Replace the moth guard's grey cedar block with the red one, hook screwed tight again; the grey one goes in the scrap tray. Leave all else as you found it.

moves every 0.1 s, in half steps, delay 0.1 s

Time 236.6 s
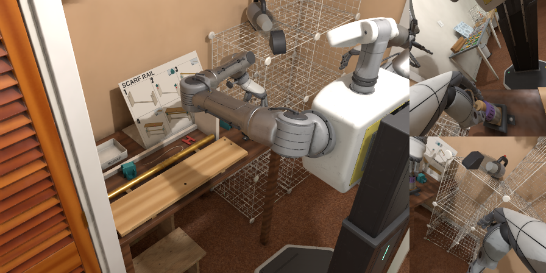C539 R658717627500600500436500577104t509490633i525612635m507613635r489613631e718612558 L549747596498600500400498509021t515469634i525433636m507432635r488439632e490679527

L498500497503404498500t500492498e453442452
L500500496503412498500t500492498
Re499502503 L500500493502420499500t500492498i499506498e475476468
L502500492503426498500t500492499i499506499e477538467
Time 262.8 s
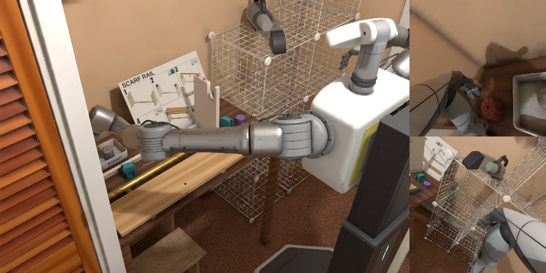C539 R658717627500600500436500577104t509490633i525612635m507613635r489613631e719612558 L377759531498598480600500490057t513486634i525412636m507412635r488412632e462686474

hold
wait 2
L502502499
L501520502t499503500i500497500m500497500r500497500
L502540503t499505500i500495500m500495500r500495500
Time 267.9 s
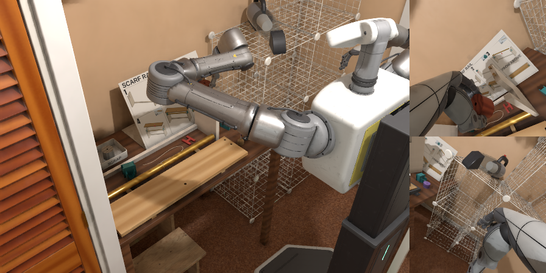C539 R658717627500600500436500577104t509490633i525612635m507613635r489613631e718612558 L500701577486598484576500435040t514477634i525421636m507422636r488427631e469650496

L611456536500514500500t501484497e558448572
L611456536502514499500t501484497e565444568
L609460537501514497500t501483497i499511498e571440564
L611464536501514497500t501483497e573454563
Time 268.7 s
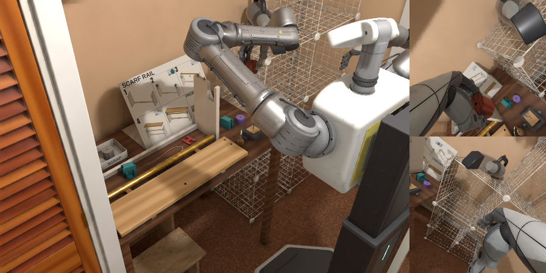C539 R658717627500600500436500577104t509490633i525612635m507613635r489613631e718612558 L545691594483598487561500420040t514477634i526421636m507422635r488427631e496630524

L524606504502518499500t501485497i498510498
L506620498501516497500t501486497e491574520
L500624496501514497500t501486497m500504499e488578515
L500624496502514499500t501485497
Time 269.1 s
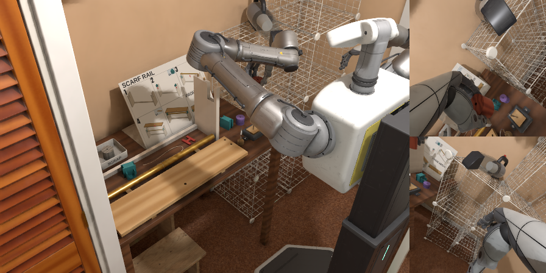C539 R658717627500600500436500577104t509490633i525612635m507613635r489613631e718612558 L550713596481598489551500414040t514478634i525421636m507422635r488427631e498643531

L500622496502514499500t501484497i499510498e489600509
L497602495502512499500t501484497m500505499
L497576495502508499500t501484497
L497540495t501484497
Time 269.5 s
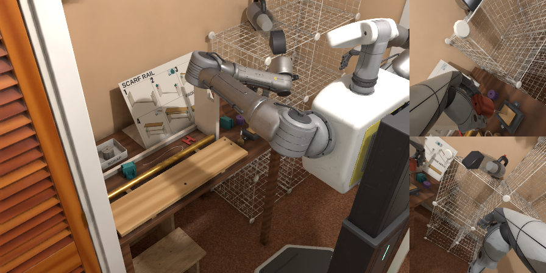C539 R658718627500600500436500577104t509490633i525612635m507613635r489613631e718612558 L550734596481598490543499410040t514478634i525421636m507422635r488427631e496660533

Lt501484497
Lt501484497
Lt501485497
Lt500485497
Lt500485497
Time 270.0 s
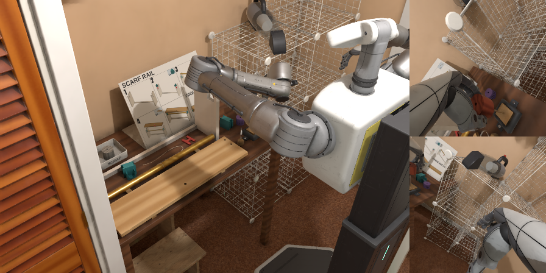C539 R658717627500600500436500577104t509490633i525612635m507613635r489613631e718612558 L550739596481598491542500409040t514478634i525421636m507422635r488427631e496664533

Lt500485497
Lt500485497
Lt500485497
L498506497t500485497
L498512497t500485497
L498514497t500485497
L498512497t500485497
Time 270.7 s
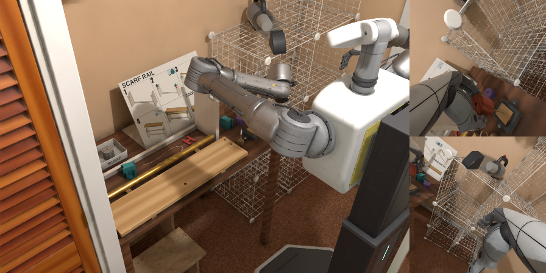C539 R658717627500600500436500577104t509490633i525612635m507613635r489613631e718612558 L549741596481598491542500409040t514478634i525421636m507422635r488427631e495666533

L500510496t500485497
L501508497t500485497
L501504497t500485497
Lt500485497
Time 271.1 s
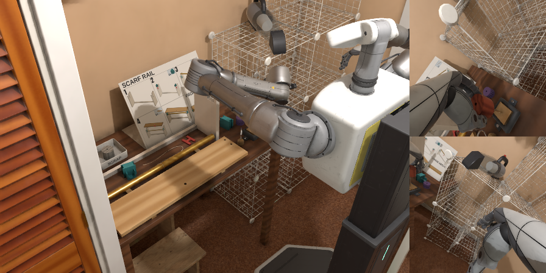C539 R658717627500600500436500577104t509490633i525612635m507613635r489613631e718612558 L549743596481598491542500409040t514478634i525421635m507422635r488427631e496667533

Lt500485497
Lt500485497
Lt500485497
Lt500485497
Lt500485497
Lt500485497
L499500498t500485497
L499514498t500485497
L501528497t500485497
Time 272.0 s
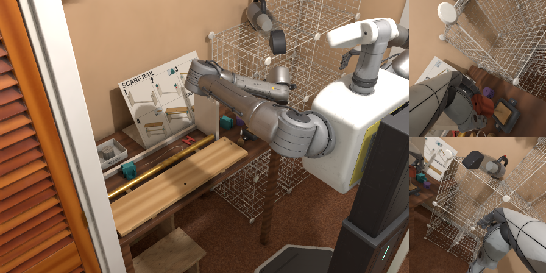C539 R658717627500600500436500577104t509490633i525612635m507613635r489613631e718612558 L549744596481598491542500409040t514478634i525421635m507422635r488427631e496668533

L500536496t500485497
L499536498t500485497e508522505
L501536497t500484497
L501534497t500484497
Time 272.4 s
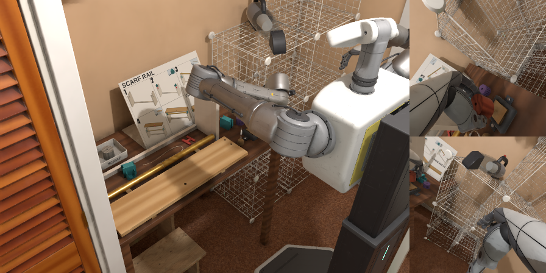C539 R658717627500600500436500577104t509490633i525612635m507613635r489613631e718612558 L549752596481598491542500409040t514478634i525421635m507422635r488427631e496672533

L500536496t500485497
L498534497t500485497
L499534498t500485497
L501532497t500485497
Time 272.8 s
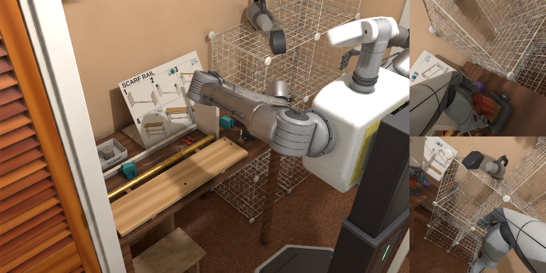C539 R658717627500600500436500577104t509490633i525612635m507613635r489613631e718612559 L549760596481598491542500409040t514478634i525421635m507422635r488427631e497678533

L501520497t500485497
Lt500485497
Lt500484497
Lt500484497
Lt500488498i499507499m500503499
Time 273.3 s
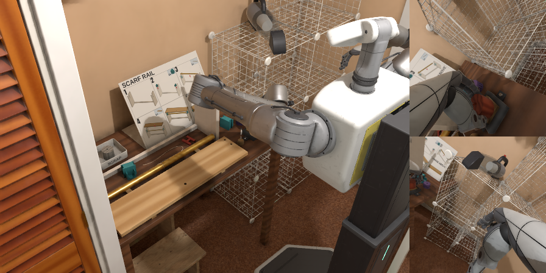C539 R658717627500600500436500577104t509490633i525612635m507613635r489613631e718612559 L549763596481598491542500409040t514478634i525421635m507422635r488427631e498681533

Lt500496500i500502500m500501500
Lt500501500i500499500m500499500
Lr500499500
Li500499500m500499500r500498500
Lt500501500i500499500m500499500r500498500
Lt500502500i500497500m500497500r500496500
Lt499506500i500494500m500493500r500492500
Lt499508500i500491500m500490500r500487500
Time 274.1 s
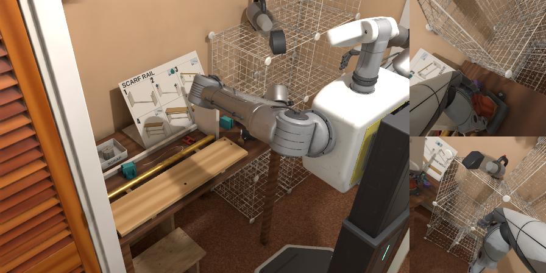C539 R658717627500600500436500577104t509490633i525612635m507613635r489613631e718612559 L549763596481598491542500409045t513481634i525418636m507420635r488425631e498682533

Lt499506500i500494500r500488500
hold
hold
hold
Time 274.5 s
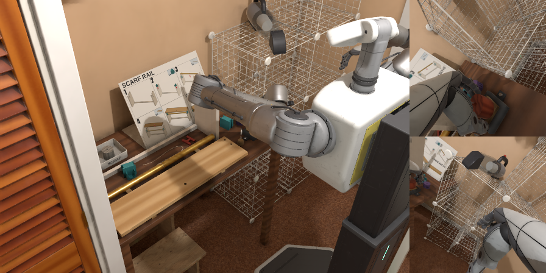C539 R658717627500600500436500577104t509490633i525612635m507613635r489613631e718612559 L549763596481598491542500409062t512488634i525410636m507410635r488410631e498682533

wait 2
L501496497
L501492497e503490505
L501472497e497476502
L500448496e493464500
L500424496e493448500
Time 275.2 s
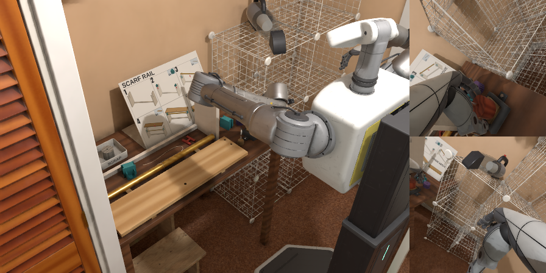C539 R658717627500600500436500577104t509490633i525612635m507613635r489613631e718612558 L549759596481598491542500409062t512488634i525410636m507410635r488410631e498679534

L497410499500502500500
L491410513502504496500
L481424529504508491500
L464460551504510488500e474478478
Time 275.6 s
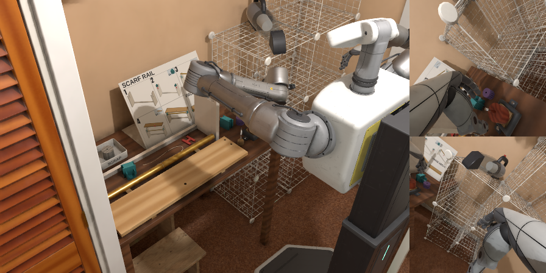C539 R658717627500600500436500577104t509490633i525612635m507613635r489613631e718612558 L548742598483598493540501408062t512488634i525410636m507410635r488410631e495668532

L452496571504510488500e481504486
L450528574506512487500e486528490
L456550566506512487500
L471572540506512487500
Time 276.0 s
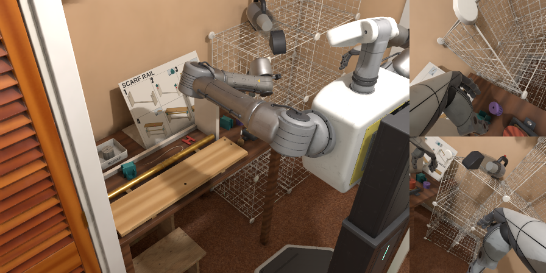C539 R658717627500600500436500577104t509490633i525612635m507613635r489613631e718612558 L539743612491600496532499405062t512488634i525410636m507410635r488410631e491667529

L485582517506510487500
L494576502505508490500
L498558497506506494500
L500534496e498524494
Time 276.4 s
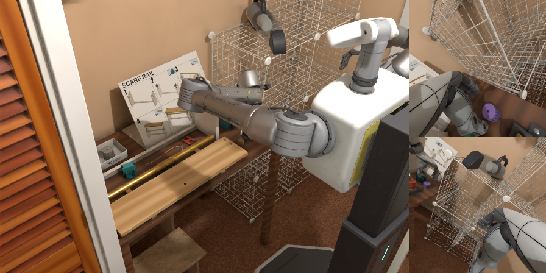C539 R658717627500600500436500577104t509490633i525612635m507613635r489613631e718612558 L536758617499600499526499403062t512488634i525410636m507410635r488410631e489680526

L500512496502500499500e502510499
Le500500500
L501498497
hold
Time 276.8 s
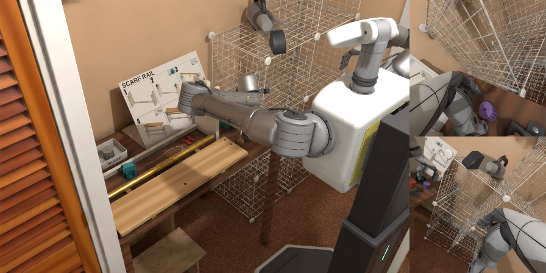C539 R658717627500600500436500577104t509490633i525612635m507613635r489613631e718612558 L537761616499600500525500403062t512488634i525410636m507410635r488410631e489683525

hold
hold
L501520497t500498500i500502500m500502500r500502500
L501540497t501494500m500501500
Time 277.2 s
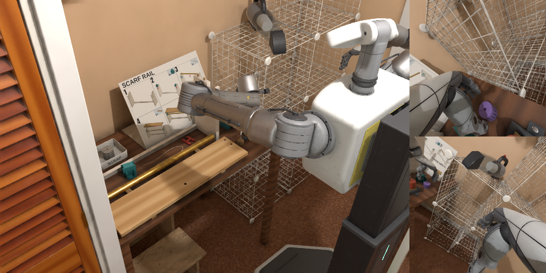C539 R658717627500600500436500577104t509490633i525612635m507613635r489613631e718612558 L536761617499600500525500403062t512488634i525410636m507410635r488410631e489683525

L499548498t501490499i499504500m500502500
L499540498502500499500t500500499i500501500
L501524497t499503500
Li500499500
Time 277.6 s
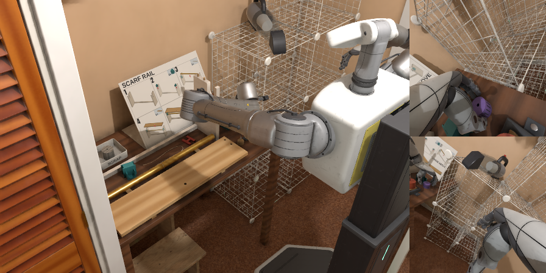C539 R658717627500600500436500577104t509490633i525612635m507613635r489613631e718612558 L537771617500600500525500403054t513483634i525413636m507412635r488412632e490690525

hold
hold
Lt501496500i500504500m500504500r500504500
Lt501493500i500507500m500507500r500507500
Lt502490500i500510500m500510500r500510500
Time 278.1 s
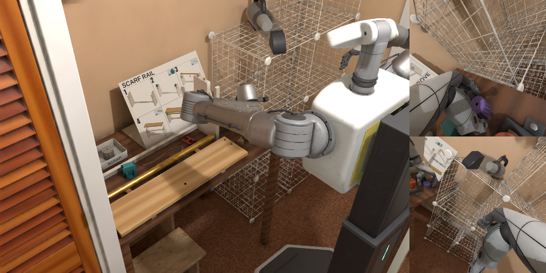C539 R658717627500600500436500577104t509490633i525612635m507613635r489613631e718612558 L537771617500600500525500403055t513485634i525414636m507413635r488413632e490691525

Lt502490500i500510500m500510500r500510500
Lt501497500i500506500m500505500r500505500
Lt500501500i500501500m500504500r500504500
Lt501490498i499506498m500502499r500505500
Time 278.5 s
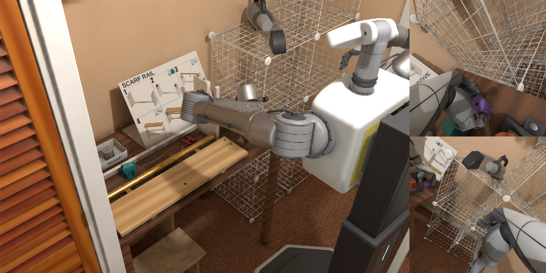C539 R658717627500600500436500577104t509490633i525612635m507613635r489613631e718612558 L537771617500600500525500403036t514476634i525424636m507424636r489424632e490691525

Lt502478494i499512497m500505498
L501486497t502472492i499515496m500506497
L500464496t502476493i499514496e496470505
L500438496500496500500t502478494i498515496m500508498r500502500e495454508
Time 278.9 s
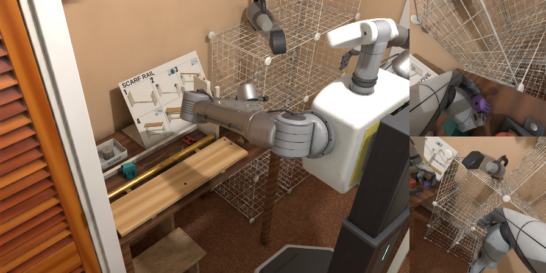C539 R658717627500600500436500577104t509490633i525612635m507613635r489613631e718612558 L537769617500600500525500403032t515473633i525425635m507425635r489429632e490691525

L501418497500492500500t501479494e492440505
L507408488500490500500t501480495i498514497
L514410474500490500500t501482495i499513497m499507498
L526420455497490499500t501484496i499512497m500506498
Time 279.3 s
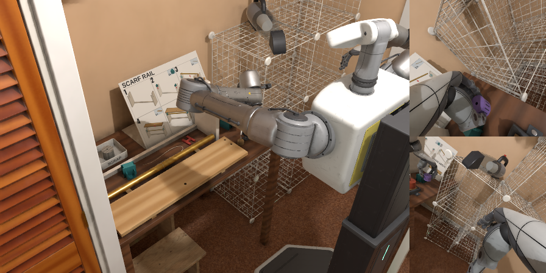C539 R658717627500600500436500577104t509490633i525612635m507613635r489613631e718612558 L537753615500600501531501405032t515473634i525425635m507425635r489431632e488680525

L534434438497490499500t501485497i499511498
L542446428498490501500t500487497i498510498m500505499e497468499
Re498498508 L544458427498490501500t500488497i498509498m500504499e500470500
L537476439500492500500t500488498i498508498e503484505
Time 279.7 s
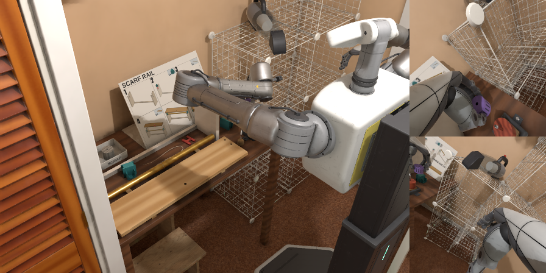C539 R658717627500600500436500577104t509490633i525612635m507613635r489613631e718612558 L545740603500600501538501407032t515474634i525425636m507426635r489431632e485672523

L524502459498494501500t500489498
L510514479497496499500t500489498i499507498m500503499
Lt500489498
L502502496t500490498
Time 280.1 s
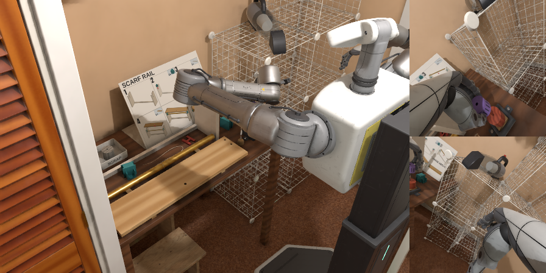C539 R658717627500600500436500577104t509490633i525612635m507613635r489613631e718612558 L549740596500600500541500409033t514475634i525425635m507426635r489431632e486671524

Lt500489498
Lt500489498
Lt500488498
Lt500488498
Lt500488498
